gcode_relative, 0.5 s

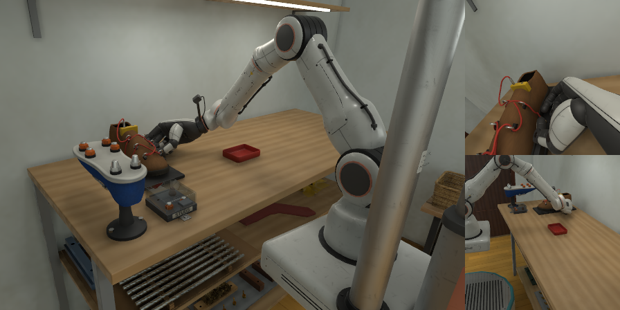R 717 237 36, -17 81 -56, 98 18 -3, 4, tips 24 48 154, 25 86 156, 9 62 105, -14 57 94, -30 56 85. Base. Camera -253 597 445, 75 -55 -37, -58 -82 4

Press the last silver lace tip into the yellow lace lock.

G91 G1 X-0.4 Y1.4 Z-1.1 A0.1 B-0.1 C0.1 S0.0
M100 (thumb) 0.2 4.5 -0.2
M100 (index) 0.7 -4.1 0.5
